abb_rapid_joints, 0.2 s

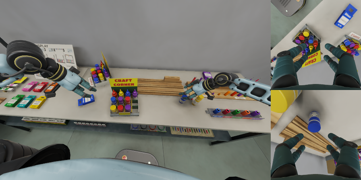R joints 98 64 -116 94 -70 46 54, 542 -267 107, 27 40 -87, -83 56 0, 62, tips 19 -39 131, 19 39 131, -19 39 131, -19 -39 131. L joints 84 97 -67 140 -80 79 102, 364 279 256, 29 -21 -93, 53 84 -2, 45, tips 18 31 131, 19 -31 131, -19 -31 131, -19 31 131. Torso joints 662. Base. Camera 128 11 595, 62 9 -78, 15 -99 0
T_ROB_R: MoveAbsJ [98.3,63.7,-116.2,94.1,-69.7,46.0,53.5], vmax, fine, tool0;
T_ROB_R: g_MoveTo 62.1;
T_ROB_R: Set_thumb [18.6,-39.3,131.2];
T_ROB_R: Set_index [18.6,39.1,130.9];
T_ROB_R: Set_middle [-18.6,38.6,131.2];
T_ROB_R: Set_ring [-18.6,-38.9,130.8];
T_ROB_L: MoveAbsJ [83.7,97.3,-66.8,139.6,-79.6,79.4,101.6], vmax, fine, tool0;
T_ROB_L: g_MoveTo 45.5;
T_ROB_L: Set_thumb [18.3,30.7,130.8];
T_ROB_L: Set_index [18.6,-30.9,130.8];
T_ROB_L: Set_middle [-18.6,-30.6,131.0];
T_ROB_L: Set_ring [-18.6,30.5,130.7];
Set_torso [661.5];
Set_base [0.0,0.0,0.0];

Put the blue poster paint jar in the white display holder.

T_ROB_R: MoveAbsJ [97.0,63.7,-116.0,92.7,-69.0,45.1,51.6], vmax, fine, tool0;
T_ROB_R: g_MoveTo 62.6;
T_ROB_R: Set_thumb [18.6,-39.6,131.1];
T_ROB_R: Set_index [18.6,38.8,130.6];
T_ROB_R: Set_middle [-18.6,39.6,131.0];
T_ROB_R: Set_ring [-18.6,-39.2,130.8];
T_ROB_L: g_MoveTo 45.0;
T_ROB_L: Set_thumb [18.3,31.3,130.8];
T_ROB_L: Set_index [18.6,-31.2,130.9];
T_ROB_L: Set_ring [-18.6,30.1,130.7];
